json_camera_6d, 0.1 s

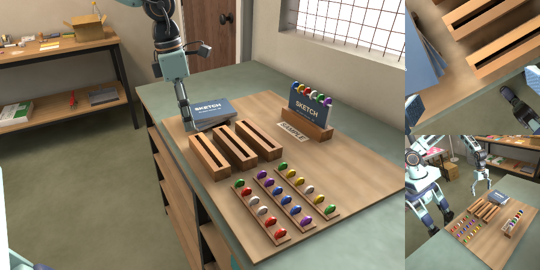R -41 -47 709, 19 84 51, 16 49 -86, 138. Base. Camera 457, -7 -82 -56
{"arm": {"position": [-0.041, -0.047, 0.709], "rotation": [0.968, -0.248, 0.040, 0.159, 0.485, -0.860], "gripper": 0.138}, "base": [0.000, 0.000, 0.000]}

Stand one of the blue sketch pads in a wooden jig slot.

{"arm": {"position": [-0.028, -0.063, 0.731], "rotation": [0.929, -0.368, -0.040, 0.159, 0.493, -0.856], "gripper": 0.138}, "base": [0.000, 0.000, 0.000]}
